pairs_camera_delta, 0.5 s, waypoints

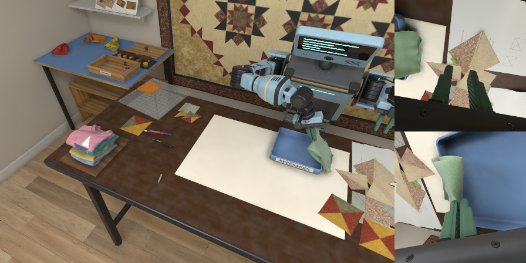R 507 28 1125, 42 79 45, -79 8 60, 3. L 749 -11 1046, -5 81 59, 89 30 -35, 24. Base. Camera 900, -1 -74 -68

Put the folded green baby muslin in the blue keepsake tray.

R: position x=-63 y=+20 z=+60 rotation rx=+0.4 ry=-0.7 rz=+0.7 grip=-3 | L: position x=+0 y=+0 z=+0 | base forward=+0 left=+0 turn_left=+0.0
